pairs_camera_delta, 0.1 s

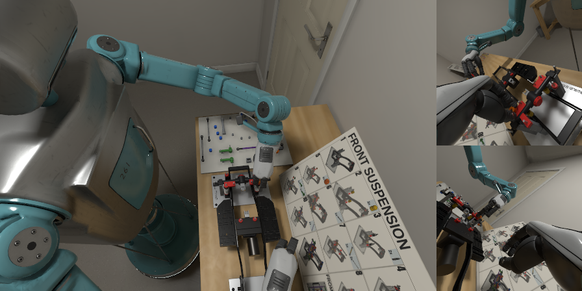R 158 254 526, 41 8 91, 29 -96 -4, 12, tips 15 33 124, 21 60 125, 4 60 125. L 121 103 667, 6 57 82, 14 -81 56, 0, tips 9 -36 125, 22 -55 126, 7 -45 70. Base. Camera 732, -6 -55 -83

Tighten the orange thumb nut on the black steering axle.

R: position x=+0 y=+0 z=+0 grip=-1 thumb thumb_x=+0 thumb_y=+0 thumb_z=-1 index index_x=+0 index_y=+0 index_z=+0 middle middle_x=+0 middle_y=+0 middle_z=+0 | L: position x=+0 y=+1 z=+0 rotation rx=+0.0 ry=+0.0 rz=+0.0 thumb thumb_x=-6 thumb_y=-1 thumb_z=-1 index index_x=+5 index_y=-2 index_z=+0 middle middle_x=+0 middle_y=+0 middle_z=+0 | base forward=+0 left=+0 turn_left=+0.0
